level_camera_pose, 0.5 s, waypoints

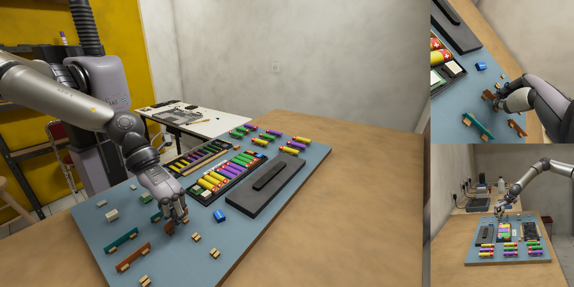R -93 303 292, 6 100 -6, 72 -8 -68, 0, tips 12 34 104, 20 43 106, 6 45 105, -8 35 48. Base. Camera 350, -2 44 90, 100 4 0
R477576323506600494572492432000t500500500i500500500m500500500r500500500 B500500500

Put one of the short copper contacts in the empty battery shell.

R471568348t501512495i498493497m499495498r500501499
